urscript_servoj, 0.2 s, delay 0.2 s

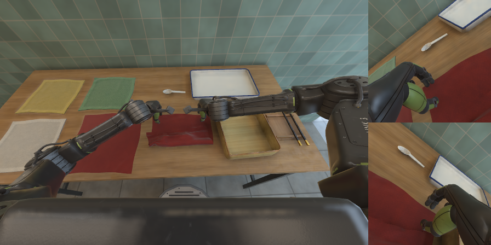R joints 83 34 -112 112 30 -65 100, 480 -85 37, 5 6 -100, 100 3 5, 32, tips 15 24 124, 24 70 125, 6 70 125, -10 40 66, -21 39 59. L joints 35 36 -55 116 18 -81 62, 471 125 34, 3 -7 -100, -100 -3 -3, 31, tips 15 -24 124, 23 -70 125, 6 -69 125, -10 -40 66, -21 -39 59. Torso joints 442. Base. Head 0 57. Camera 93 0 577, 54 0 -84, 0 -100 0
servoj([1.4451, 0.5940, -1.9543, 1.9601, 0.5246, -1.1379, 1.7418]) # right
rq_move(171) # right
set_thumb([0.015, 0.024, 0.124]) # right
set_index([0.024, 0.070, 0.125]) # right
set_middle([0.006, 0.070, 0.125]) # right
set_ring([-0.010, 0.040, 0.066]) # right
set_little([-0.021, 0.039, 0.059]) # right
servoj([0.6154, 0.6309, -0.9523, 2.0168, 0.3133, -1.4194, 1.0862]) # left
rq_move(174) # left
set_thumb([0.015, -0.024, 0.124]) # left
set_index([0.023, -0.070, 0.125]) # left
set_middle([0.006, -0.069, 0.125]) # left
set_ring([-0.010, -0.040, 0.066]) # left
set_little([-0.021, -0.039, 0.059]) # left
set_torso([0.442])
set_base([0.000, 0.000, 0.0000])
set_head([-0.0017, 0.9987])

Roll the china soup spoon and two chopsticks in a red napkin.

servoj([1.4292, 0.5851, -1.9588, 1.9483, 0.5103, -1.1411, 1.7447]) # right
rq_move(191) # right
set_thumb([0.015, 0.029, 0.124]) # right
set_index([0.024, 0.068, 0.125]) # right
set_middle([0.006, 0.069, 0.125]) # right
set_ring([-0.010, 0.040, 0.065]) # right
servoj([0.6092, 0.6255, -0.9561, 1.9941, 0.3037, -1.3974, 1.0841]) # left
set_index([0.024, -0.069, 0.125]) # left
set_middle([0.007, -0.069, 0.125]) # left
set_little([-0.022, -0.039, 0.059]) # left
